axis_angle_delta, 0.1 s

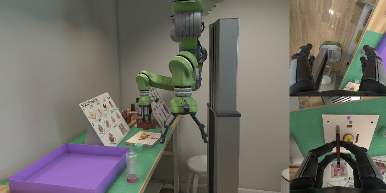R 305 -128 115, -1 -2 -100, 29 96 -3, 2, tips 18 -8 145, 18 10 146, -18 10 146, -18 -8 146. L 131 494 209, 0 0 -100, 100 1 0, 126, tips 18 74 147, 18 -74 147, -18 -74 147, -18 74 147. Base. Camera 202 1328 496, 7 -98 -16, -100 -7 -3

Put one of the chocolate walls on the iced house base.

right position: -0.6 0.5 -1.0; rotation: 0.62 -0.33 -0.71 2.8; gripper: 0.0; thumb: 0.0 1.9 -1.1; index: 0.0 -3.1 -1.9; middle: 0.0 -3.1 -1.9; ring: 0.0 3.0 -1.8
left position: 0.0 0.0 0.0; rotation: 0.97 0.26 -0.03 0.1
base: 0.0 0.0 0.0
